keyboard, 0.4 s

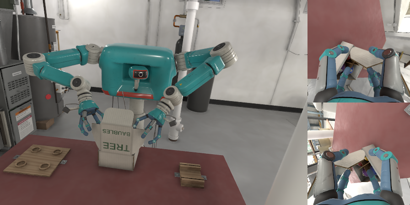R -212 415 708, 43 70 -57, 26 51 82, 66, tips 0 -40 123, 39 0 123, 0 40 123, -40 0 123. L -7 414 686, -54 69 -48, 9 -52 -85, 65, tips 0 40 123, 39 0 123, 0 -39 123, -40 0 123. Base. Camera 564, 3 36 93, 100 -9 0

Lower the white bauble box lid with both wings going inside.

R> a25 r7 w24 k3 q4 j1 L> d29 r6 w21 k2 e3
